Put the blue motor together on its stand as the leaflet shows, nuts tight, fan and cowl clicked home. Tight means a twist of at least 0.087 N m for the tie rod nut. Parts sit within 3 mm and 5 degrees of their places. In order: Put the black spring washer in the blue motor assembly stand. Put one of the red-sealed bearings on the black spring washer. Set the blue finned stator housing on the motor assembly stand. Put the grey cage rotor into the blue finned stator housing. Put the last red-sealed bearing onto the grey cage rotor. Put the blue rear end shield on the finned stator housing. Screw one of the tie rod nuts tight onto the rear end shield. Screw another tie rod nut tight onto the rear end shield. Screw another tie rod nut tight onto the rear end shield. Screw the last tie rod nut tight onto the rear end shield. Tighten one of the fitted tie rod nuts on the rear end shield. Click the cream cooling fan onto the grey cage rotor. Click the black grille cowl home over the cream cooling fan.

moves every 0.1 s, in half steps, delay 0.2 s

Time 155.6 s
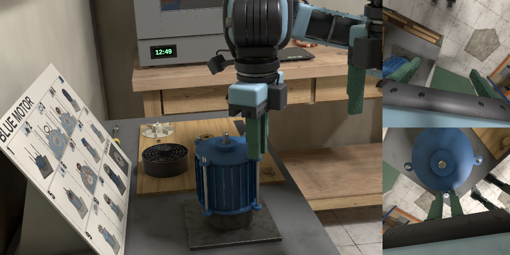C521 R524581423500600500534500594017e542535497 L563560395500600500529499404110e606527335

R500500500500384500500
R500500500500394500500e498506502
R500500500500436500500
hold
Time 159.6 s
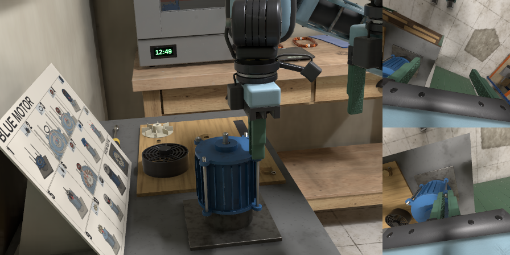C521 R524581423500600500487500401009e547523496 L563560395501600500529499404110e606527335

R500498500500544500500
R500498500500538500500
R500498500498522500500
R500498500500508500500
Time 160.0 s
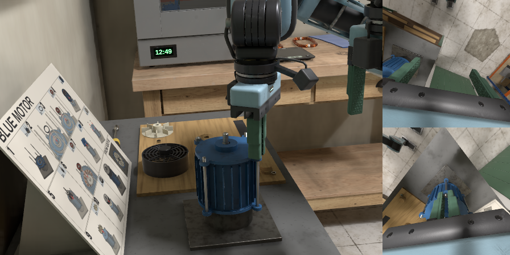C521 R524581423501600500448500415009e548522496 L563560395501600500529499404110e606527335

hold
hold
R500498500500500500515
R500498500500500500507
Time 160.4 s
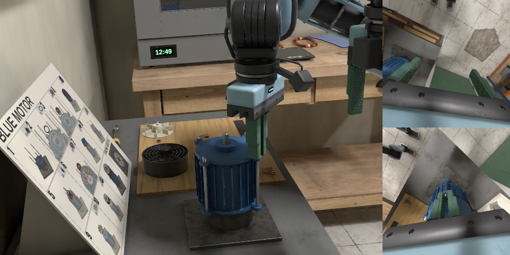C521 R524581423501600500442500418009e548522496 L563560395501600500529499404110e606527335

hold
hold
hold
hold
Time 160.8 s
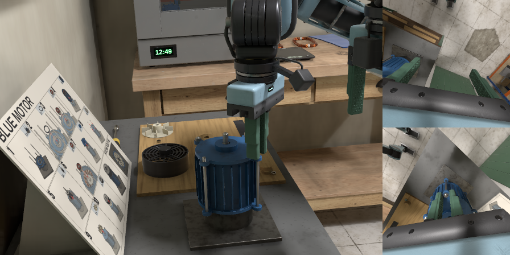C521 R524581423501600500442500418016e548521496 L563560395501600500529499404110e606527335

R500472500500500500505
R499444504500498500500e513476503
R488432529500482500500e511470522
R474438559500464500500
R461460584500452500500
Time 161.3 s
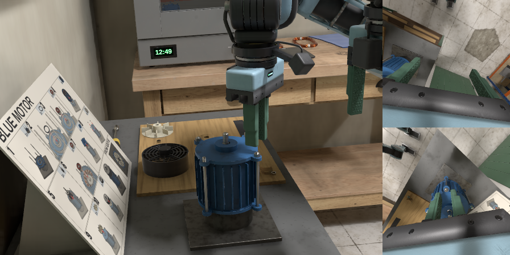C521 R523571426500600500447500415021e549517498 L563560395501600500529500404110e606527335

R455488595500444500500
R452508600502440500500e486516581
R452516600502438500500e490520578
R453520598500440500500e491526575
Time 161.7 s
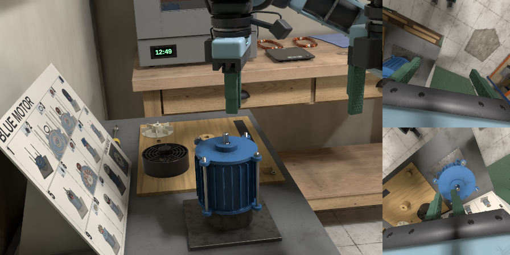C521 R514567445500600500484500401021e547519514 L563560395501600500529499404110e606527335

R455526597500440500500e495528575
R455530597502440500500
R455532597502442500500
R455536595502442500500
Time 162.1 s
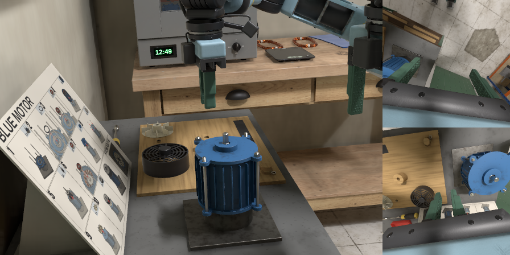C521 R503572466500600499529499404021e545525530 L563560395500600500529500404110e606527335

R455538595500442500500e506530556
R456542593500442500500e506528550
R456542593502442500500e507530543
R458546593502444500500e506530538
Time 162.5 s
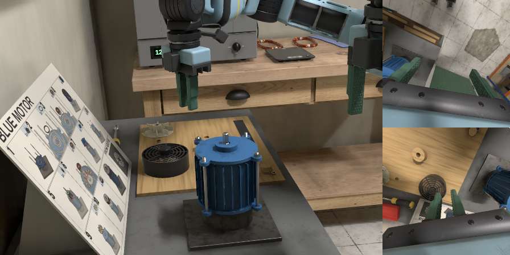C521 R494581487501600499567499426021e546532543 L563560395500600500529499404110e606527335

R458548591500444500500
R458550591500444500500
R459552588500446500500
R461558584500448502500
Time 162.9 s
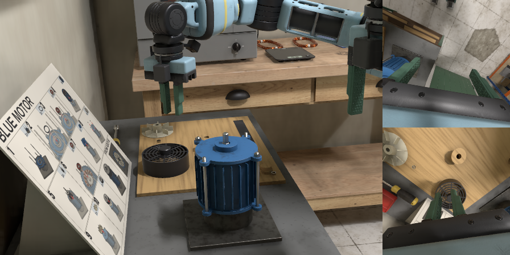C521 R484591507501600499591499459021e547539550 L563560395500600500529499404110e606527335

R462560580500450502500
R467558568500458502500e497524505
R474556552502468500500
R484548532502480500500
